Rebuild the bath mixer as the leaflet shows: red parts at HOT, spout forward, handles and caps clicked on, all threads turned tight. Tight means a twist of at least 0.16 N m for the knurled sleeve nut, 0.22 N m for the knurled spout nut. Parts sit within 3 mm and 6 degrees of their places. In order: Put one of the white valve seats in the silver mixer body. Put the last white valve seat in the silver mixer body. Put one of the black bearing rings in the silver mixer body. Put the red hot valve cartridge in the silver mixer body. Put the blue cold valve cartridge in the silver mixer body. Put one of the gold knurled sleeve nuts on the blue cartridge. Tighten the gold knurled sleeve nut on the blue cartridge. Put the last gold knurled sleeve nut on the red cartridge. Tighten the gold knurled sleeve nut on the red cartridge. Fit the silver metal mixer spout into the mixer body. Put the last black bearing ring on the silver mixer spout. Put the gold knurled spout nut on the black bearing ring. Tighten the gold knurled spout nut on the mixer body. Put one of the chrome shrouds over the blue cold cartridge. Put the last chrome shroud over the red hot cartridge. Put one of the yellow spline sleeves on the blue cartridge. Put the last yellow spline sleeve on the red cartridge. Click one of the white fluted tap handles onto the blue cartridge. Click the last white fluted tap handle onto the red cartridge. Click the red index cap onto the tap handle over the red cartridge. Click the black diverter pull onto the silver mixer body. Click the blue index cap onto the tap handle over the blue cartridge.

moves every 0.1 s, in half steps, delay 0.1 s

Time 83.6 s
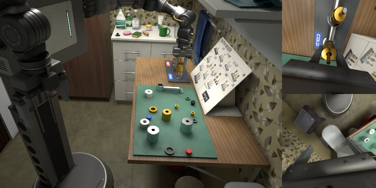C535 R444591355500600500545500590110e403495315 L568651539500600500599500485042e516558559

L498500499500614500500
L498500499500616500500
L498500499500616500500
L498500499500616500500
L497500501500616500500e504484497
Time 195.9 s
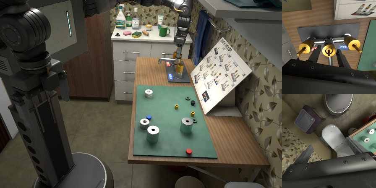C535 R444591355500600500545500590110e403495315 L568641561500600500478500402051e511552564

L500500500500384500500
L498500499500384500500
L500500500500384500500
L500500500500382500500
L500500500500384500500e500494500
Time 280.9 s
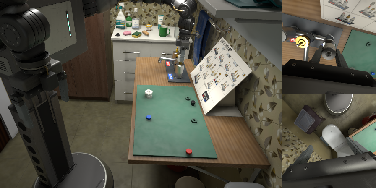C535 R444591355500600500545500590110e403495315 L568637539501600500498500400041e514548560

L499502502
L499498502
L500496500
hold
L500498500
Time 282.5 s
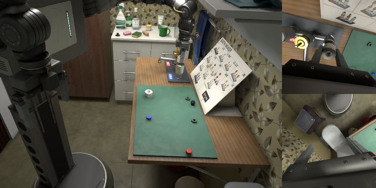C535 R444591355500600500545500590110e403495315 L568639539500600500498500400041e515548560

L500518500
L500518500
L500520500
L499524502
L501524503
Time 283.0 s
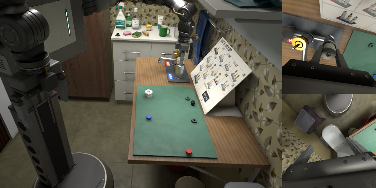C535 R443591355500600500545500590110e404495315 L568641539501600501498501400041e515549559

hold
L501516503
L501508503
L501502503
L501496503
hold
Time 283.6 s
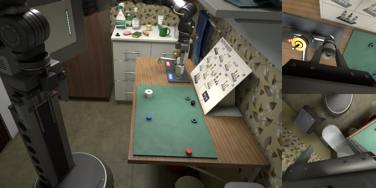C535 R444591355500600500545500590110e404495315 L568641539500600500498500400041e515549559

L498496499
hold
hold
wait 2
L498500499500500500513
hold
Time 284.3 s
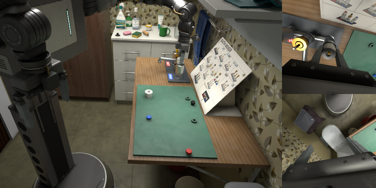C535 R444591355500600500545500590110e404494315 L568641539500600500498500400041e515549559

hold
L500500500
L500498500
L500484500
L498468499
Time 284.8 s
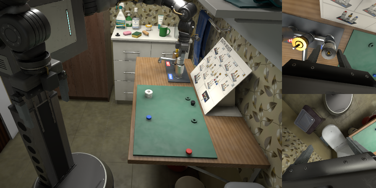C535 R444591355500600500545500590110e404495315 L568641539500600500498500400054e515549559

L491454491
L481450479
L465460462
L449480445
L437502430
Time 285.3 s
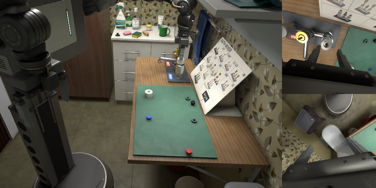C535 R444591355500600500545500590110e404495315 L564632535501600500498500400054e513545562

L432518421500500500503e502502496
L428532416e508502488
L428538416
L430542417
L430544417
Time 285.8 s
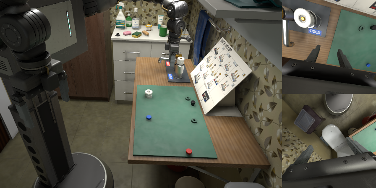C535 R444591355500600500545500590110e403495315 L548636516501600501498501400057e513546561

L429546419
L429546419
L430544422
L430540426e537516436
L434538435
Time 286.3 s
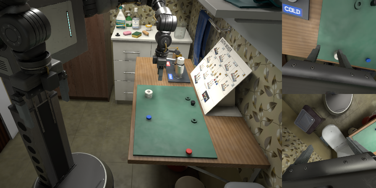C535 R444591355500600500545500590110e403495315 L531647496501600501498501400057e522551549

L446534448
L459532461
L473524473
L483516485
L492508494
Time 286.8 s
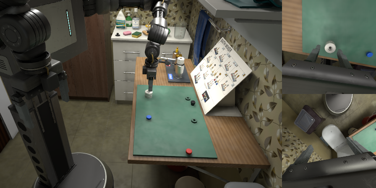C535 R444591355500600500545500590110e404495315 L519655484501600500498501400057e528556536

hold
L498502499
hold
hold
hold
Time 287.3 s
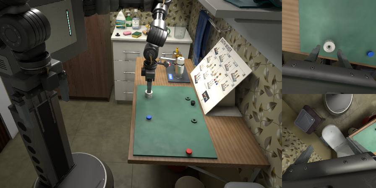C535 R444591355500600500545500590110e404495315 L518657483501600500498500400057e528557535

L500498500
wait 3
L500516500
L500532500
L500542500
L502542501500498500500
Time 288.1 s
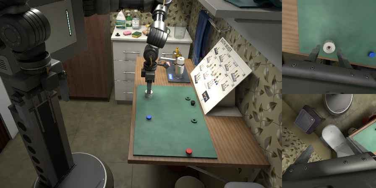C535 R444591355500600500545500590110e404495315 L518659483500600500498500400057e528559534

L502532501
L500522500
L500510500
hold
hold
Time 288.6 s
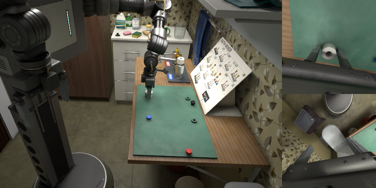C535 R444591355500600500545500590110e404495315 L518666483500600500499500400057e528564533

L500500500500500500475
hold
hold
hold
hold
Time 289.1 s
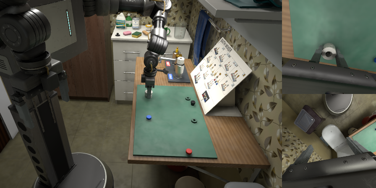C535 R444591355500600500545500590110e404495315 L518667483500600500499500400041e528564533

hold
L500496500
L499484502
L502468505
L507450517e495460527
L514438530e488454541
L521436547e478452561
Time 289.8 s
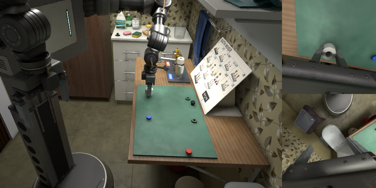C535 R444591355500600500545500590110e404495315 L519661485501600500499500400041e528560536

Re500502500 L530438565
L538446580
L542454591
L546458595e442476587
L549466599
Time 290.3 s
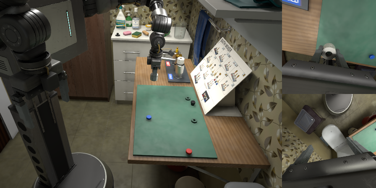C535 R444591355500600500545500590110e403495315 L526647501500600500499500400041e518551555

L550472597
L550476600
L552478600500500500500
L552480600
L551482598
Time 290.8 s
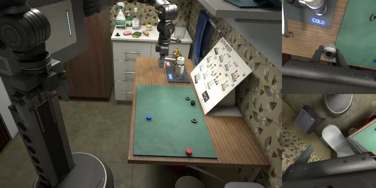C535 R444591355500600500545500590110e403495315 L538640525500600500499500400041e505550571

L551482598
L553484599
L553484599
L553482599
L550482600e510488489
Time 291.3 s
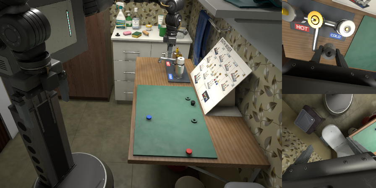C535 R444591355500600500545500590110e403495315 L551635550500600499499499400041e499551576

L549482599e517484484
L546482595
L535482585
L526484573503502499500
L515490559
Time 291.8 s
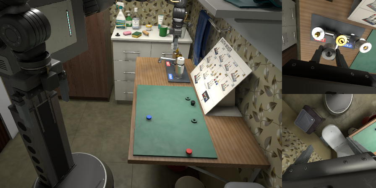C535 R444591355500600500545500590110e403495315 L562631574500600499499499400041e503549572

L509494545
L503498529
L500498513
hold
hold
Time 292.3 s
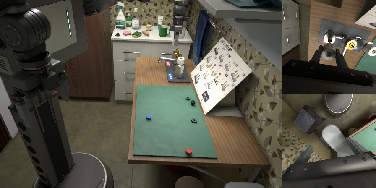C535 R444591355500600500545500590110e403495315 L564630584500600500498500400041e506548569

L500500500
hold
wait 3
L512500499
L522504500
L528510498
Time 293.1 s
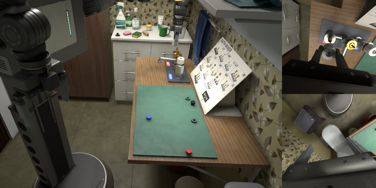C535 R444591355500600500545500590110e403495315 L564630584500600500498500400041e507548568

L523516498
L513524500
L504530500
L499530502
L500524500
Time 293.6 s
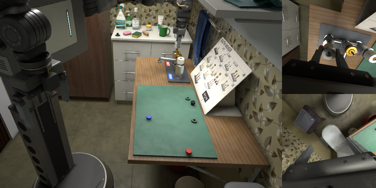C535 R444591355500600500545500590110e403495315 L569635584500600500498500400041e514551561

hold
L498506499
hold
hold
L499506502
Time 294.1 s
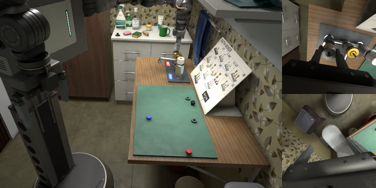C535 R444591355500600500545500590110e403495315 L569637584501600500498500400041e513553562

hold
hold
hold
L500502500
L500498500
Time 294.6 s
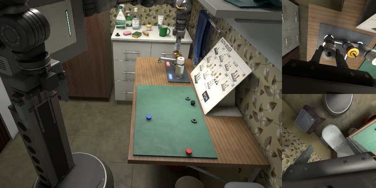C535 R444591355500600500545500590110e403495315 L569637584500600500498500400041e513553561

L500496500
hold
L500498500
L500500500
L500504500
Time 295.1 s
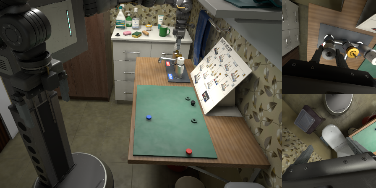C535 R444591355500600500545500590110e403495315 L569637584500600500498500400041e514552561

L500508500
hold
hold
hold
hold
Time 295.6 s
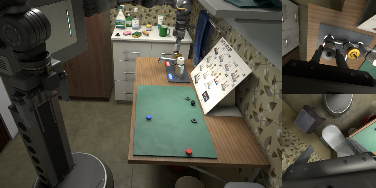C535 R444591355500600500545500590110e403495315 L569638584500600500498500400041e514553561

hold
L500506500
L500512500
L500516500
L500516500
L500518500
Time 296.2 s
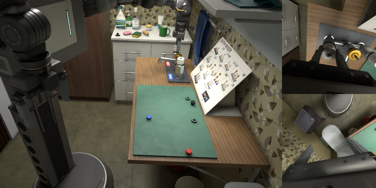C535 R444591355500600500545500590110e403495315 L569640584500600500498500400041e514554561

L500518500
L498520499
L500524500
hold
hold
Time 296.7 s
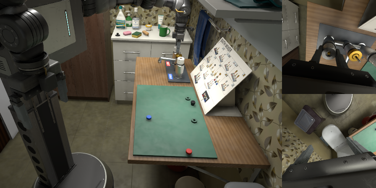C535 R443591354500600500545500590110e403495315 L569642584501600501498501400041e514556561

L501516503
L501508503
L501500503
L501496503
L499494502
L498494499
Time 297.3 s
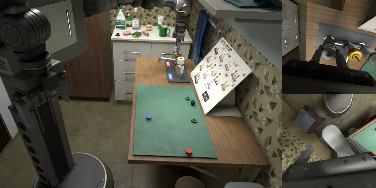C535 R444591355500600500545500590110e403495315 L569642584500600500498500400041e514555560

hold
hold
L498496499
L498500499500500500513
hold
hold
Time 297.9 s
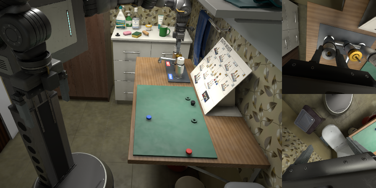C535 R444591355500600500545500590110e403495315 L569641584500600500498500400041e514555561

hold
hold
hold
L498498499
L498484499
L499468497
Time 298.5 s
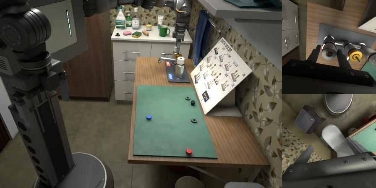C535 R444591355500600500545500590110e403495315 L569641584500600500498500400054e514555561

L503458495
L505458487
L510460471
L516466454
L524476434
